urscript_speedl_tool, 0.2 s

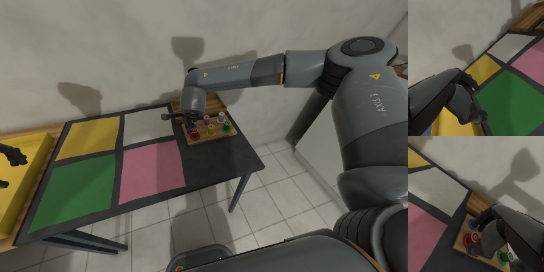R -67 449 457, 0 100 0, -19 0 98, 38, tips 17 20 124, 26 75 125, 6 74 125, -13 41 66. L -518 358 194, 0 100 -1, 23 -1 -97, 49, tips 17 -13 124, 26 -78 125, 6 -78 125, -13 -40 67. Base. Head -12 48. Camera 553, 0 74 67, 100 0 0

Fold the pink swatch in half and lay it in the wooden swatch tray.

speedl(in_tool([0.040, -0.050, 0.018, -0.01, 0.00, -0.04]), a=5) # right
rq_move(150) # right
set_thumb([0.000, 0.000, 0.000]) # right
set_index([0.000, 0.000, 0.000]) # right
set_middle([0.000, 0.000, 0.000]) # right
set_ring([0.000, 0.000, 0.000]) # right
speedl(in_tool([0.086, -0.126, 0.058, -0.04, 0.01, -0.03]), a=5) # left
rq_move(138) # left
set_thumb([0.000, 0.009, 0.000]) # left
set_index([0.002, -0.001, 0.000]) # left
set_middle([0.000, -0.012, 0.000]) # left
set_ring([0.000, 0.000, 0.000]) # left
set_base([0.000, 0.000, 0.00])
set_head([0.00, 0.00])
